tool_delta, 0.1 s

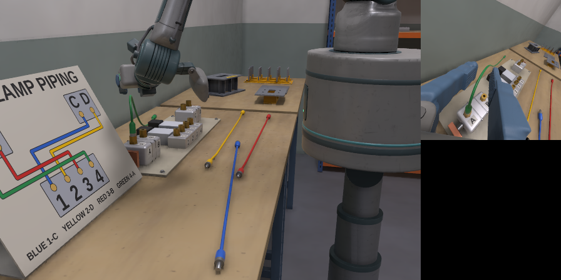R -184 170 1067, -32 33 89, 94 -2 34, 27. Base. Camera 374, 0 28 96, 100 0 0

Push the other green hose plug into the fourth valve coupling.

R548508537490480503500 B500500500
